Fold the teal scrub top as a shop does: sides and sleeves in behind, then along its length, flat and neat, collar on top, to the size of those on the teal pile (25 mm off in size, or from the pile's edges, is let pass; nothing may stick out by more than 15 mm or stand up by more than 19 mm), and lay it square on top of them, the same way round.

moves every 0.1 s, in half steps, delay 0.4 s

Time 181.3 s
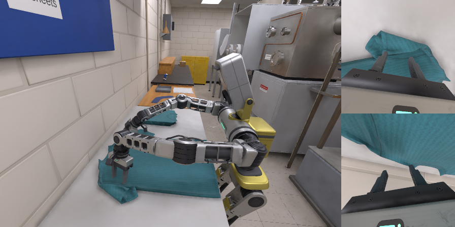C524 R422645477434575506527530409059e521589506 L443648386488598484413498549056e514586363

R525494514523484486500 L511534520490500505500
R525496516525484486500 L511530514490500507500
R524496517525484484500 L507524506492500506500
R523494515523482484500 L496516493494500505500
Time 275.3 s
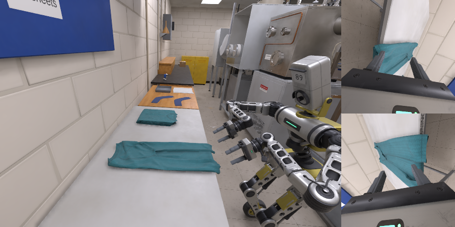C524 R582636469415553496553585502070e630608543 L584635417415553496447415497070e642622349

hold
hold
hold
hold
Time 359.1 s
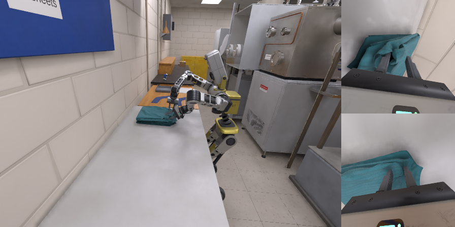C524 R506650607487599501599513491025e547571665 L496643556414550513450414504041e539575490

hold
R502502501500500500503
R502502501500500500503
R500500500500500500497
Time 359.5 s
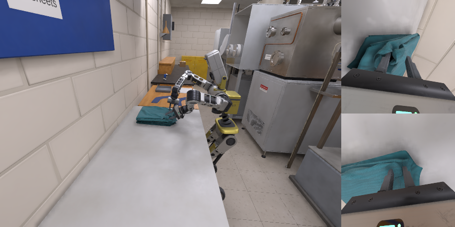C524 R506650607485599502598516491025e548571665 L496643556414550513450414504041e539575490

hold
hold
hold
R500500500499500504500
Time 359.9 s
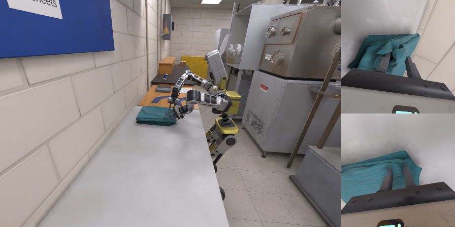C524 R507650607484599502598516491025e548570665 L496643556414550513450414504041e539575490

R501500498499500510500
R497498497502500515503e505484497
R495498496502500515500
R492498498501500511500
R492500500500500506497
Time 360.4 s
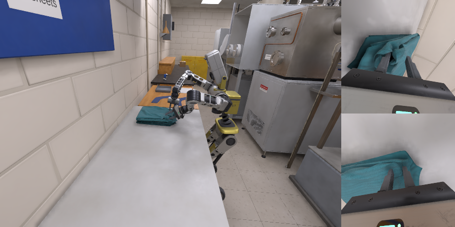C524 R507650607484599502598516491025e548570665 L496643556414550513450414504041e539575490

R492500500501500504500
R492500500500500506500
R494496500500500515500
R496494501500500521500
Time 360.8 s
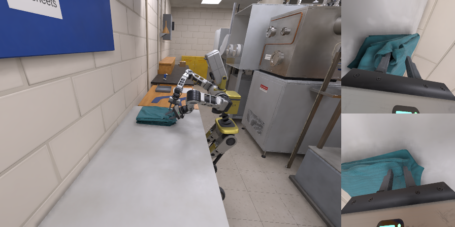C524 R506649606475597502596525491028e549568665 L496643556414550513450414504041e539575490

R496494501502500523500
R496496501502500523503
R496496499501498525500
R498496501501498525500
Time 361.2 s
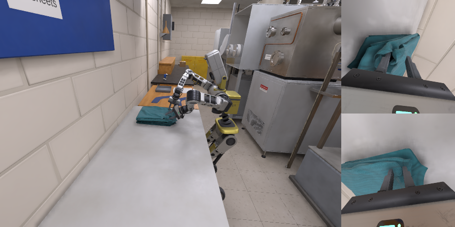C524 R504649606468595503594532491025e549567665 L496643556414550513450414504041e539575490

R498496501501500525500e499498496
R498496501502500523500
R498496499502498523500
R498496499499498525500
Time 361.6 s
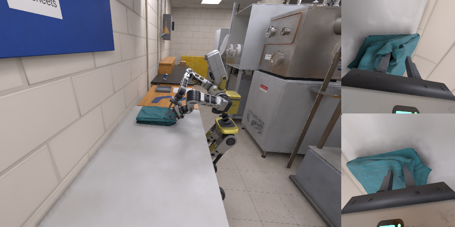C524 R503648606452588503587548492028e550566665 L496643556414550513450414504041e539575490

R500494500499500525500
R499496502502500523500
R500496500502498523500e491508489
R500496500502498523500
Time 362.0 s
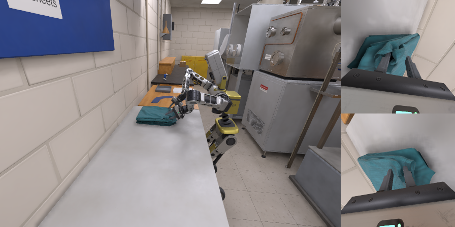C524 R503647606437577503577563493028e550566665 L496643556414550513450414504041e539575490

R500496500501498519500
R500498500500498515500
R500498500500500508500
hold
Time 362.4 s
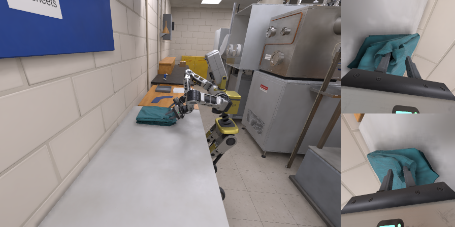C524 R503645606424565503565576494028e548568664 L496643556414550513450414504041e539575490

hold
hold
R498502499502500494500
R498502499501500488503 L499502502499500496500
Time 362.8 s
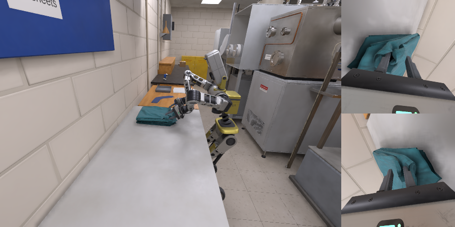C524 R503645606417556502556583495028e547571663 L496643556414550513450414504041e539575490

R496500501500502479500 L498502501498500491500
R494502500497502474503 L498500501499500489500
R494502500498500472500 L498500499499500489500
R496502501498500470500e514476502 L498500499499500489500
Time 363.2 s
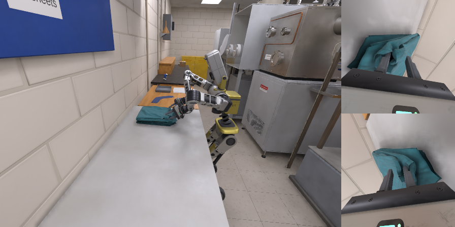C524 R503645606419558503558581495028e547570663 L496644556415551513450414504041e539575490

R496502501498502470500 L498502499499500489500
R494502498500502471505 L498502499499500489500
R494502498500500471500 L498500499499500489500
R496500499498500472500 L498500499499500489500
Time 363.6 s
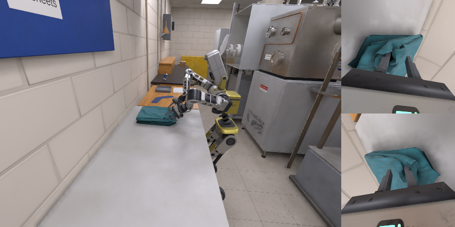C524 R502645606431572502572569494034e549567665 L496644556419557512443418505041e540573489

R498500501498502477500 L499500502500500492500e504486499
R498500501499502483496 L499500502500500494493
R500502500 L500502500
R502502499499500498493 L502502499501500498494
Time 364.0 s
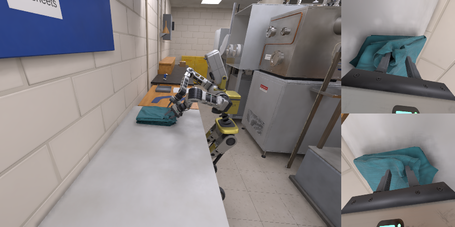C524 R501646606449586503585552493039e551564664 L496644556424564512437423506041e541571489

R506502500 L504504499
R506502500500500500494 L504504499500500500490
R506502500 L504506499
R506502500500500500490 L504506499500500500497
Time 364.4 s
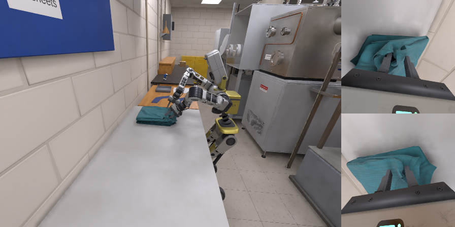C524 R500646606457590502590543491035e551564664 L496644556426566512434425506034e541569489

R506502500500500500490 L504504501
R504502499500500500497 L504504501500500500494
R504502499 L504504499
R506504500500500500496 L504504499500500500496
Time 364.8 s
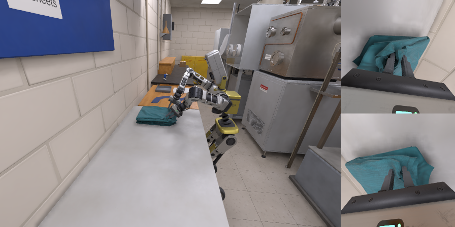C524 R502646606458591502590542491014e551564664 L497645556426567512433426506016e541570489

R506504500 L504504499
R506502500 L506506500
R506502500 L504506499
R506502500 L504504499
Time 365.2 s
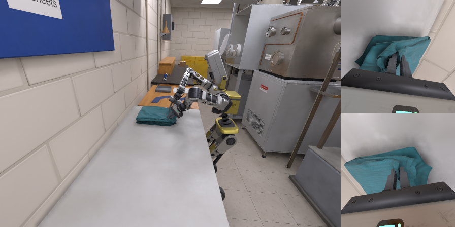C524 R503647606458591502590542491006e551564664 L497646556426567512433426506005e541570489

R504502499
hold
hold
R500500500502500501500
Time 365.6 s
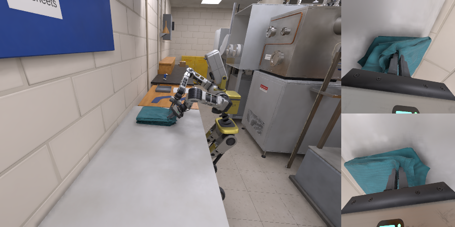C524 R504647606458591502590542491006e551564664 L498647556426567512434425506005e541571489

R502498501502500509500 L502498501
R504494499503500520500 L504496499
R508490500501500525500 L506490500499500502500
R508486500500498527490e507488498 L508486500499500504500
R508484500500498527500 L510484501501500504500
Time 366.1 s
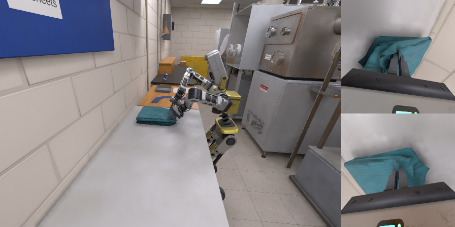C524 R504647606457590503590544492006e551564664 L499647556426567512434426506005e540571489

R511486499501498525500 L509486498501500504500
R509488498501498525500 L507488498501500504500
R504492499500498523500 L504492499501500504500
R502496499500500515500 L502496501
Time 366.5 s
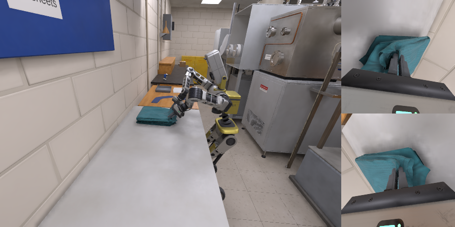C524 R506645606441580503580559493005e552562664 L500645556425565512435424506005e541570489

R500498500500500506500
R500500500
hold
hold
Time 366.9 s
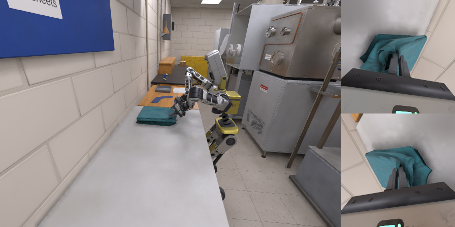C524 R507643606428569502569572494005e551563663 L501642556423563512437422505005e542570488

hold
R502498501 L502498499
R504498499 L504498499
R506496500499500502500 L506496500499500498500
R508496500 L508496500499500496500
R510496501499500502500 L510496501499500496500e504488501
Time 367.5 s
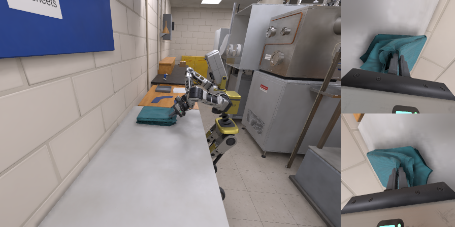C524 R508643605427568502568573494005e551563663 L502642556423563512437422505005e542570488

R515496500 L513498500500500494500e506488502
R517498499 L515500500e503490497
R517500499 L517500499499500496500
R517502499 L517502499499500496500
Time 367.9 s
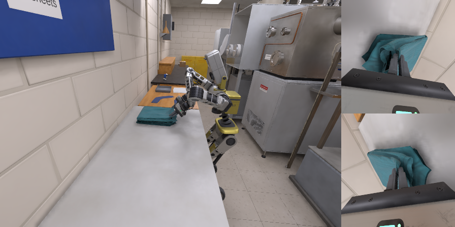C524 R509642606426567502567574494005e551563663 L503642556425565512436424506005e542569488

R516504501501500498500 L516504501
R516504501499500496500 L516504501501500498500
R516506501499500496500 L516504501499500496500
R516508501499500496500 L516506501499500496500
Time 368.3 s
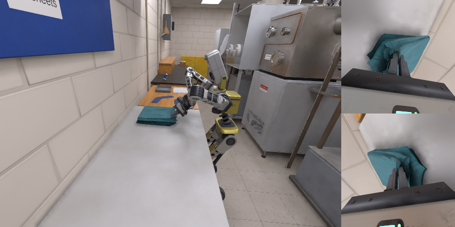C524 R513642605426567502567574494005e551563663 L506642556427567512433426506005e543567488

R515508500e500496494 L515508500
R513508500501500498500 L513510500501500498500
R511510499501500496500 L511510499499500496500
R508510500 L510510501
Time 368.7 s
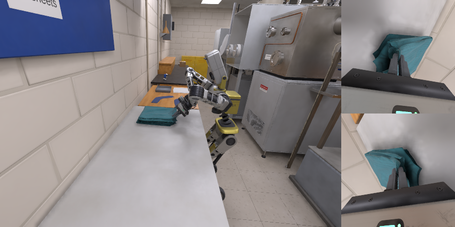C524 R516642605427569501569572493005e551563663 L510643556428569512431428506005e543567488

R508510500 L508510500
R508510500499500498500 L506510500501500498500
R504508499 L504510499
R504506501 L504508499501500498500
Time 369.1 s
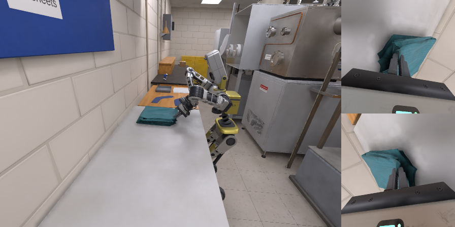C524 R518644605429571501570571494005e550563662 L512644556430570512430429506005e542568488

R502506499
L502502501
R500500500
hold
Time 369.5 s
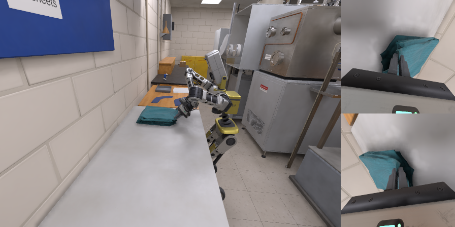C524 R520647605430572501571570493005e550564662 L514647556431571512429430507005e541569489

hold
hold
R502502501501500496500 L502500501499500496500
R504502499500500494500 L504500499500500494500
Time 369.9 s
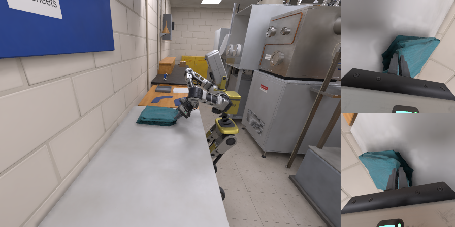C524 R520647605430572501571570493005e549565662 L514647556431572512429430506005e541570489

R508502500499500489500 L507502498499500489500e506488500
R511502499498500485500 L509504498498500487500
R509502498498500487500 L508502500498500487500
R506502500499500489511 L506502500499500489511
R500500500 L500500500
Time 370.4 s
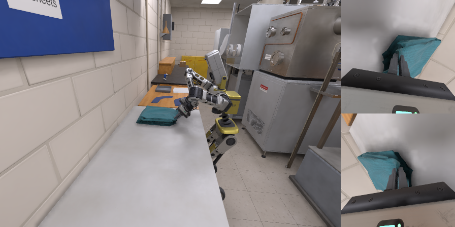C524 R520647605432573501573568493005e550564662 L514647556433573512427432507005e542569489

R494496500501500498515 L496496501501500498512
R492494500501500498500 L494494500501500498500
R492492500499500496510 L492492500499500496510
R496494501498500493500 L494492500500500494500
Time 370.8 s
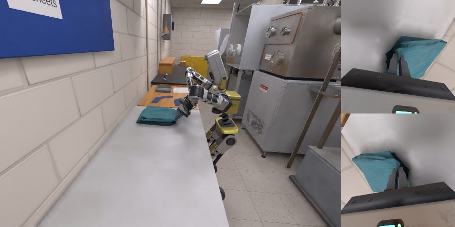C524 R522648605439579500579561493013e551563664 L516648556440579511421439507016e543567488

R498494501498500491504 L496494501498500491504
R500494500499500489500 L502496501499500489500
R504496499500500487500 L506498500500500487500
R513500500498500485500e510490503 L511500497498500485500
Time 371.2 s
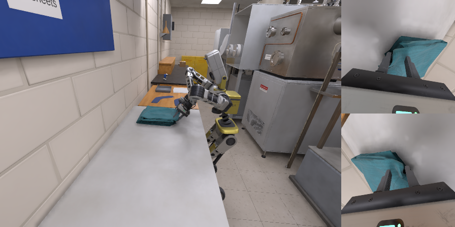C524 R521647605441581500581559493038e552562665 L515647556442581510420441507038e544566488

R517502499499500483500 L515500498499500483500
R517500499499500483500 L517498499499500483500
R517496499498500485500 L517496499498500485500e506488500
R515488500500500487500 L515490500500500487500
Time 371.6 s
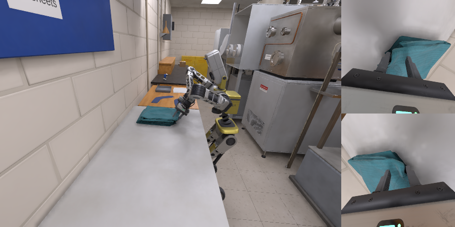C524 R521646605448585500585552492042e554561667 L515646556448585510415447508042e545565487

R511482499499500489500 L513482500499500489500
R505474497500500494500 L506474500500500492500
R500468500499500496500 L498468499499500496500
R491464502 L492464500499500498500
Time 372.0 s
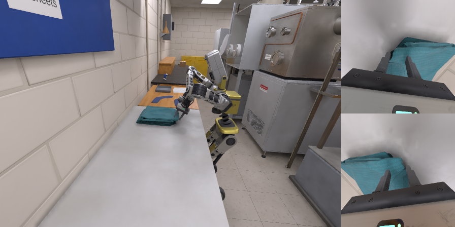C524 R524646605457590499590543492042e556560668 L518645555458590509410457508042e546563486

R485464502501498498500 L487464500
R485472502502492501500 L485472502498506499500
R484478504504486501500 L486478498498516501500
R480476505508478502500 L482476497495524503500
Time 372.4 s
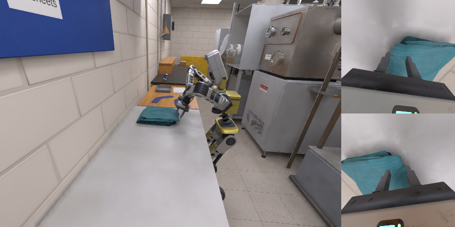C524 R526640605463593498593536491042e559558670 L520640555464593509407463508042e548561485

R474472505510470503503e512496510 L476472497493530504503e511494491
R469472508508466502500e511500512 L470472497490534505500
R466476509508466502500 L466474496490534505500
R462480508510466503500 L464480496493534504500
